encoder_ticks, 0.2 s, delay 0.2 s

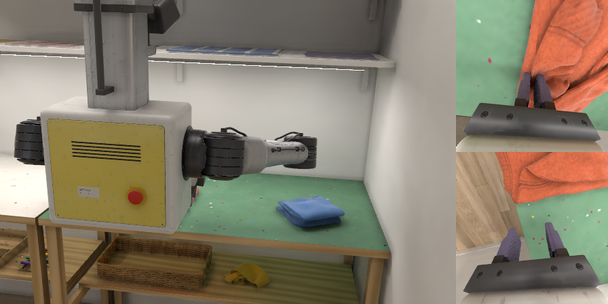R joints 77 35 -92 136 67 -86 11, 346 -80 889, 14 11 -98, 99 0 14, 46. L joints 72 28 -89 93 74 -83 69, 528 102 806, 0 0 -100, 7 -100 0, 11. Torso joints 356. Base. Camera -984 -388 1456, 95 13 -29, 14 -99 3
2929,2447,997,3599,2809,1065,2175,46,2864,2367,1034,3103,2885,1101,2838,11,356,0,0,2048

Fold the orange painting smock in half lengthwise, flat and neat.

2929,2446,997,3598,2809,1065,2175,46,2870,2374,1038,3113,2891,1095,2837,16,356,0,0,2048
